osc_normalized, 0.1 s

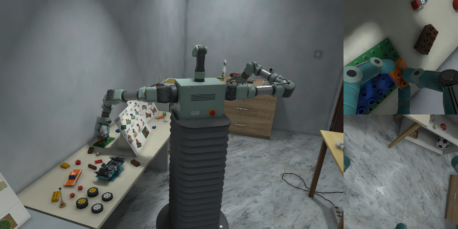R 347 -381 393, 51 30 -81, 70 -69 19, 142, tips 0 -82 147, 71 41 147, -71 41 147. L 357 642 67, -49 27 -83, -72 42 56, 19, tips 0 11 141, 21 -5 144, -20 -5 144. Base. Camera -1353 449 901, 91 -19 -37, -20 -98 2

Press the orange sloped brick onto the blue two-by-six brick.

[0.000, 0.000, 0.000, 0.000, 0.000, 0.000, -1.00, 0.000, 0.000, 0.000, 0.000, 0.000, 0.000, 0.000, 0.000, 0.000, 0.003, -0.001, -0.025, 0.000, 0.000, 0.000, 0.94, 0.000, 0.000, 0.000, 0.000, 0.000, 0.000, 0.000, 0.000, 0.000, 0.000, 0.000, 0.000]
